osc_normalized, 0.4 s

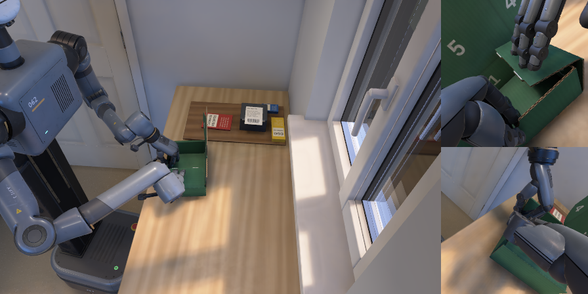R 494 -43 907, -1 -1 -100, -28 96 0, 40, tips 65 91 68, 34 145 94, 6 149 104, -22 144 97. L 415 117 878, -8 -3 -100, -98 -15 8, 0, tips 17 -38 124, 24 -53 125, 6 -51 123, -13 -49 121. Base. Camera 818 -642 1896, -16 65 -74, 97 24 0

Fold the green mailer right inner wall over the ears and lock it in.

[-0.001, 0.006, -0.178, 0.000, 0.000, 0.000, 0.19, 0.007, 0.000, 0.000, 0.000, 0.000, 0.000, 0.000, 0.000, 0.000, 0.000, 0.000, 0.000, 0.000, 0.000, 0.000, 0.000, 0.000, 0.000, 1.00, 0.000, 0.000, 0.000, 0.000, 0.000, 0.000, 0.000, 0.000, 0.000, 0.000, 0.000, 0.000, 0.000, 0.000, 0.000]
